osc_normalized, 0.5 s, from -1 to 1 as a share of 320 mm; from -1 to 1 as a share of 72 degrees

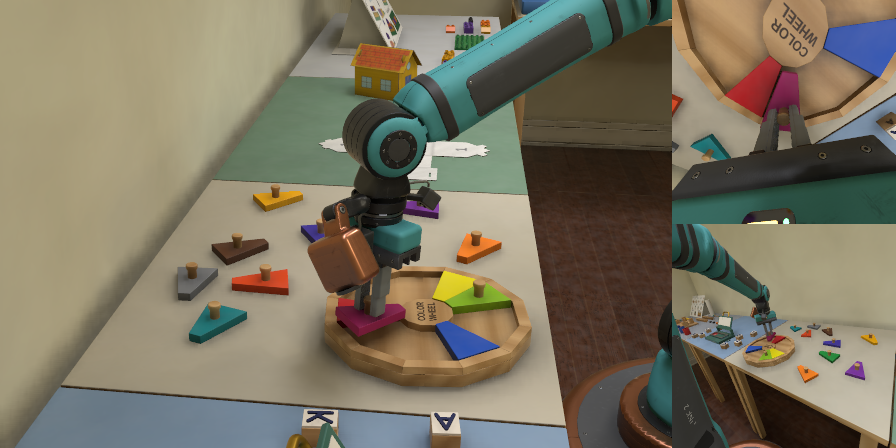R 492 430 69, 5 6 -100, -96 29 -3, 16. Camera 117 1372 632, 37 -83 -41, -91 -41 0

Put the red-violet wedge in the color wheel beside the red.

[0.000, -0.004, -0.013, 0.000, 0.000, 0.000, 1.00]
